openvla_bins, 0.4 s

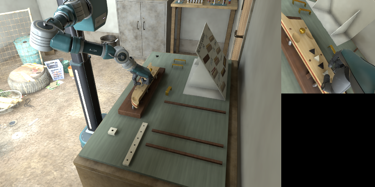R 13 -43 1122, 3 80 60, 99 -12 11, 11, tips 17 28 106, 17 66 108, 7 43 74, -10 40 66, -21 39 59. Base. Camera 700, -4 -81 -59

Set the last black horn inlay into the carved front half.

129 113 126 128 128 128 36 128 126 128 128 129 128 128 128 128 128 128 128 128 128 128 128 128 128
